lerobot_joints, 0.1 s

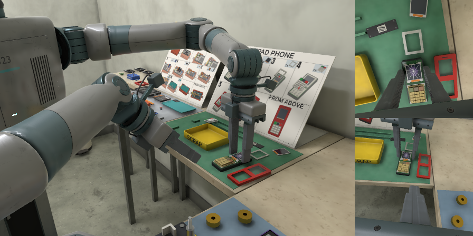R joints 83 32 -89 130 -133 63 -123, 558 38 88, 46 54 -71, 76 -65 0, 0. L joints 93 36 -99 95 92 -82 108, 642 198 22, 0 0 -100, 76 -65 0, 44. Torso joints 621. Base. Camera 739 -508 422, -35 86 -38, 93 36 -4
{"right_j1.pos": 82.7, "right_j2.pos": 32.1, "right_j3.pos": -89.1, "right_j4.pos": 130.0, "right_j5.pos": -133.2, "right_j6.pos": 63.3, "right_j7.pos": -123.0, "right_grip.pos": 0, "left_j1.pos": 92.9, "left_j2.pos": 36.0, "left_j3.pos": -99.2, "left_j4.pos": 94.8, "left_j5.pos": 91.7, "left_j6.pos": -82.4, "left_j7.pos": 107.7, "left_grip.pos": 34, "t1.pos": 621.1, "forward.pos": 0.0, "left.pos": 0.0, "turn_left.pos": 0.0}

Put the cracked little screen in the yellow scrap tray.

{"right_j1.pos": 82.7, "right_j2.pos": 32.1, "right_j3.pos": -89.1, "right_j4.pos": 130.0, "right_j5.pos": -133.2, "right_j6.pos": 63.3, "right_j7.pos": -123.0, "right_grip.pos": 0, "left_j1.pos": 92.9, "left_j2.pos": 35.9, "left_j3.pos": -99.1, "left_j4.pos": 94.7, "left_j5.pos": 91.8, "left_j6.pos": -82.5, "left_j7.pos": 107.6, "left_grip.pos": 31, "t1.pos": 621.1, "forward.pos": 0.0, "left.pos": 0.0, "turn_left.pos": 0.0}
